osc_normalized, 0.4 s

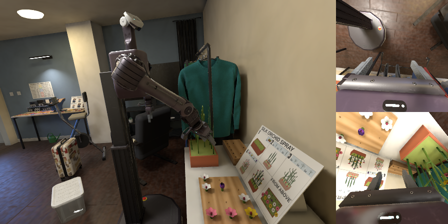R 458 -246 232, 48 32 -82, -55 84 0, 58. L 46 364 210, 0 0 -100, 0 100 0, 110. Base. Camera 310 -1071 614, -7 97 -24, 99 4 -10

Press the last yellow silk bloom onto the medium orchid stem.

[0.152, -0.493, -0.279, -0.001, -0.001, -0.307, -0.05, 0.001, -0.002, 0.001, 0.000, 0.000, 0.000, -1.00, 0.000, 0.000, 0.000]
